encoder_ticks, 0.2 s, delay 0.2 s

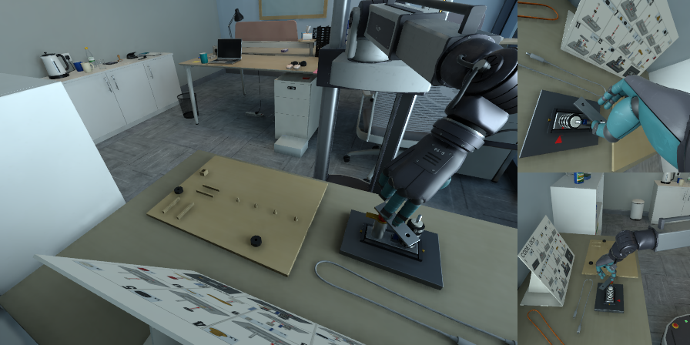R joints -20 87 190 -29 -76 49, 740 162 124, -22 -11 -97, 86 -49 -14, 33, tips 16 23 122, 24 72 123, 6 72 123, -9 32 78, -18 32 71. Torso joints 690. Base. Camera 1119 88 443, -70 -40 -59, -46 89 -6
1825,3039,190,1714,1184,2603,33,16,23,122,24,72,123,6,72,123,-9,32,78,-18,32,71,690,0,0,2048

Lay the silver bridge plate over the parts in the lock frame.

1821,3040,207,1702,1133,2636,33,15,24,122,24,71,123,7,72,123,-9,32,78,-18,32,71,690,0,0,2048
